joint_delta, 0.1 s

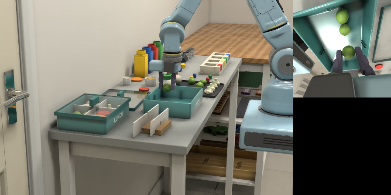R joints -5 23 8 128 -15 34 -80, 439 80 85, 0 1 -100, 100 -1 0, 30. Torso joints 521. Base. Camera 54 1686 516, 27 -92 -28, -96 -28 0

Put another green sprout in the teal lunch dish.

R501503501499501501498499 B500500500
